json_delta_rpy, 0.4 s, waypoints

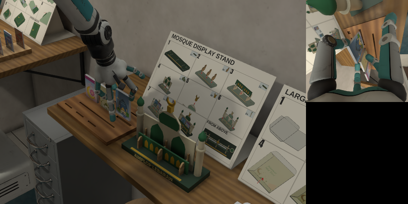R 586 123 127, 34 0 -94, -28 95 -10, 64, tips 0 -41 146, 95 -31 143, 20 27 145, -25 38 147, -94 -31 143. Base. Camera -108 -725 811, 59 59 -54, 73 -69 4

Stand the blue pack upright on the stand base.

{"arm": {"position": {"x": -37.3, "y": -17.1, "z": 51.9}, "rotation": {"roll": 0.0, "pitch": 0.0, "yaw": 0.5}, "grip": 0.31, "thumb": {"thumb_x": 0.0, "thumb_y": 7.6, "thumb_z": -2.4}, "index": {"index_x": 4.5, "index_y": -1.6, "index_z": -3.6}, "middle": {"middle_x": 0.0, "middle_y": -0.2, "middle_z": 0.0}, "ring": {"ring_x": 5.5, "ring_y": -11.2, "ring_z": -3.2}, "little": {"little_x": 4.0, "little_y": 1.0, "little_z": 2.0}}, "base": {"forward": -0.1, "left": -0.1, "turn_left": 0.0}}
